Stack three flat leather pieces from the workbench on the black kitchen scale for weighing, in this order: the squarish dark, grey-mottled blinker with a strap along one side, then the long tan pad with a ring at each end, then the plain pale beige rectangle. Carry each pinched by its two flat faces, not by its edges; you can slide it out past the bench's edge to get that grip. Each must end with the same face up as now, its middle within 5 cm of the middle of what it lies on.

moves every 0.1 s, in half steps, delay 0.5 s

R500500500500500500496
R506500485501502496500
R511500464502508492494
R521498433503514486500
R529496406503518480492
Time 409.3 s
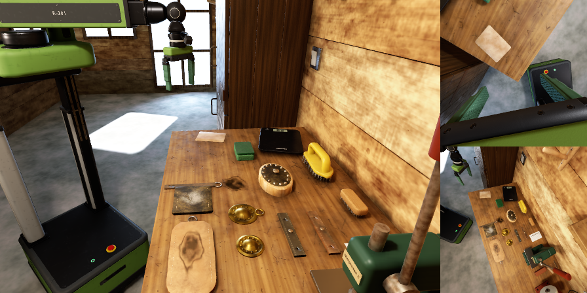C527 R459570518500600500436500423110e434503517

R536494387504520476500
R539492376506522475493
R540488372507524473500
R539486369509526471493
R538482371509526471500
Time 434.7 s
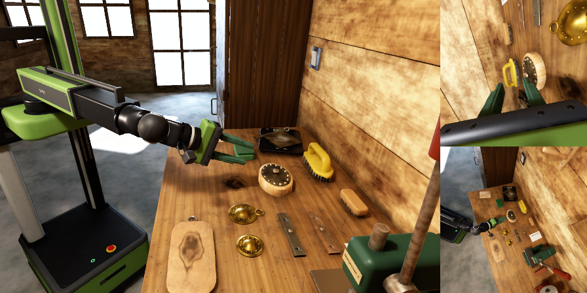C527 R517590409589540523461592490040e438564408

R452538402495510519500
R451540407497508520500
R448540409497508522500
R448542411497508522500
R450544418496508524500
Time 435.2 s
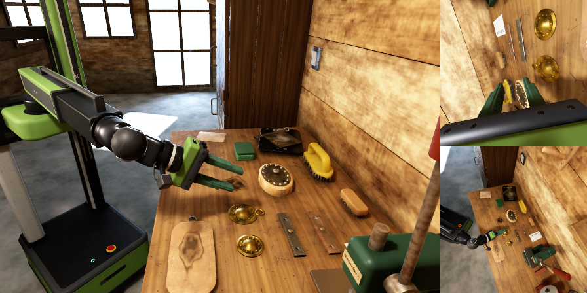C527 R508596384586548516453588491040e433564390

R458546430496508526500
R472546454498506526500
R487542476498502526500
R498536493497500522500
R500528500498500518500
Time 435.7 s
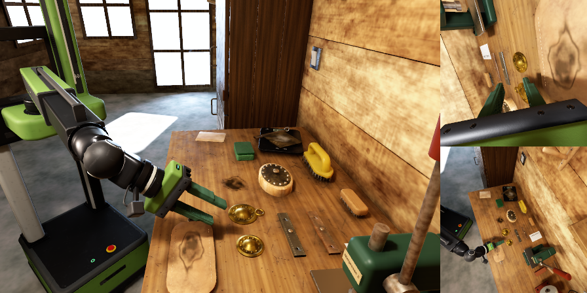C527 R497604364579561510439579493040e428564376

R502522500499500514500
R502518500499500512500
R502512500
R500506500499500504500
R502506500
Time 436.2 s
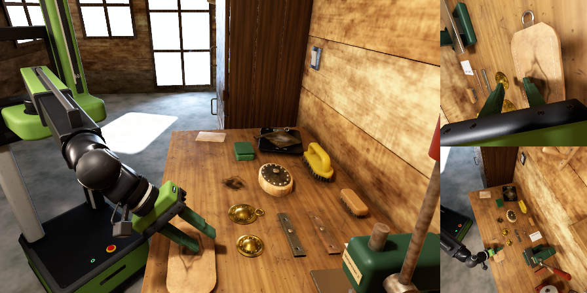C527 R492613356567574506426567493040e432564372

hold
hold
R488504499
R472504497
R450504496
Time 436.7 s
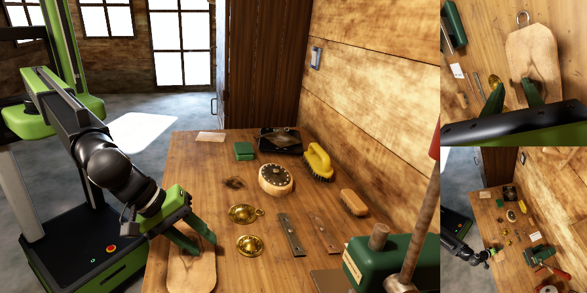C527 R492616356562578506422562492037e435564371

R436504492
R428506490500500502500
R428504490
R438504493
R452502494
R470492495501500494500
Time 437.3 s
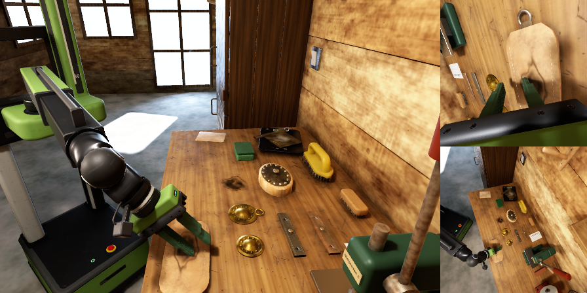C527 R487616356562578506422562493037e428564371

R484480496502500484500
R490460498502500474500
R490442500502500466500
R486428499504500460500
R482422498504500458500
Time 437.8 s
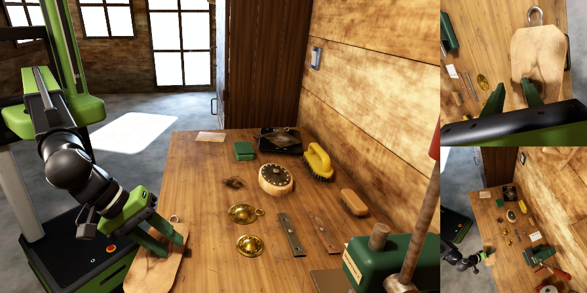C527 R473616355562578506422562493038e417563371

R476416498505500456500
R470412497505500456500
R464406497505500454500
R458404496505500454500
R452400494505500454500
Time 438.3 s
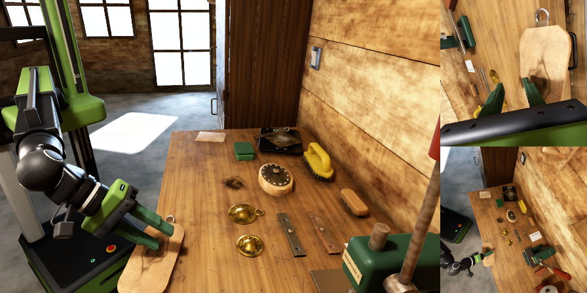C527 R470605354578563507438578494040e404563371

R446400495505500456500
R442402494505500456500
R439406495504500460500
R448420495502500466500
R458438496503500472500
